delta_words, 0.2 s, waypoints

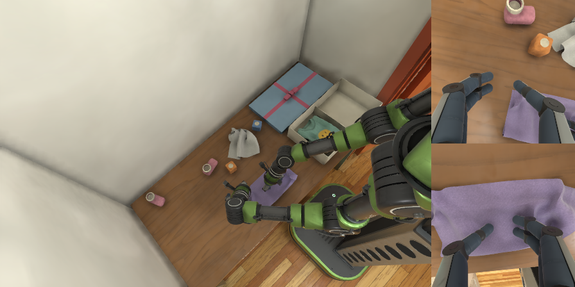R 88 1232 369, 3 100 3, 74 -4 67, 32, tips 0 -25 146, 12 24 147, -12 24 147. L -89 1164 317, -29 91 31, 65 -5 76, 34, tips 0 26 146, 12 -25 147, -12 -25 147. Base. Camera 1257, -13 89 43, 99 15 0

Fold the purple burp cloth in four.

R right 1 down 1 away 1 open 1t500500500i500500500m500501500 L right 0 close 1t500500500i500500500m500499500 B500500500
